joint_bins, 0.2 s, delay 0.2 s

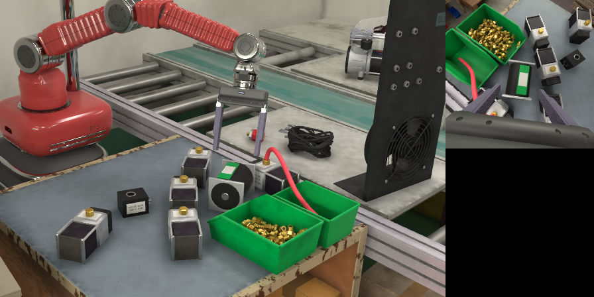R joints -19 58 44 -22 74 85, 790 165 143, 19 -32 -93, -86 -50 0, 105. Camera 1886 -933 838, -66 63 -41, 68 73 3

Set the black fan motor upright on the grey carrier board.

132 139 126 127 120 129 208
